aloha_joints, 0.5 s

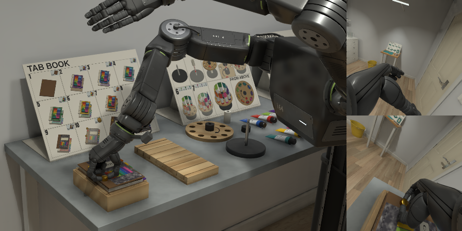R joints 100 19 -121 86 -117 47 -102, 613 -45 60, -2 1 -100, 99 12 -2, 4, tips 13 27 90, 15 50 91, 5 37 60, -8 34 53, -18 33 48. L joints 135 25 -105 89 -110 69 -38, 628 48 490, 66 -54 -53, -63 -77 0, 81, tips 13 10 103, 18 -89 104, 3 -90 105, -11 -90 102, -24 -88 86. Torso joints 707. Base. Camera 791 1031 643, -29 -89 -35, -95 30 4
[2.351, 0.430, -1.838, 1.553, -1.927, 1.201, -0.669, 1.00, 0.013, 0.010, 0.103, 0.018, -0.089, 0.104, 0.003, -0.090, 0.105, -0.011, -0.090, 0.102, -0.024, -0.088, 0.086, 1.749, 0.334, -2.117, 1.501, -2.049, 0.829, -1.781, 0.05, 0.013, 0.027, 0.090, 0.015, 0.050, 0.091, 0.005, 0.037, 0.060, -0.008, 0.034, 0.053, -0.018, 0.033, 0.048, 0.707, 0.000, 0.000, 0.000]

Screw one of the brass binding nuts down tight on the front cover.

[2.351, 0.428, -1.838, 1.554, -1.927, 1.201, -0.669, 1.00, 0.013, 0.010, 0.103, 0.018, -0.089, 0.104, 0.003, -0.090, 0.105, -0.011, -0.090, 0.102, -0.024, -0.088, 0.086, 1.724, 0.216, -2.088, 1.435, -2.041, 1.162, -1.348, 0.06, 0.013, 0.026, 0.090, 0.015, 0.052, 0.091, 0.005, 0.037, 0.060, -0.008, 0.034, 0.053, -0.018, 0.033, 0.048, 0.707, 0.000, 0.000, 0.000]
